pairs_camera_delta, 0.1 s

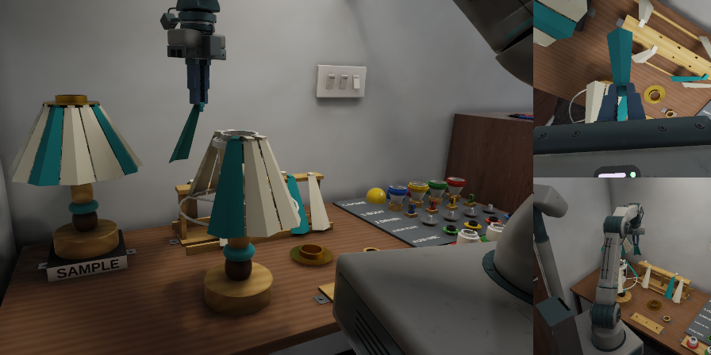R -133 -156 720, -3 96 27, 55 -21 81, 11. Base. Camera 1157, 2 -96 -26

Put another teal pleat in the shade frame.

position x=+7 y=+6 z=-59 rotation rx=+0.3 ry=-11.1 rz=-3.0 grip=-3 | base forward=+0 left=+0 turn_left=+0.0
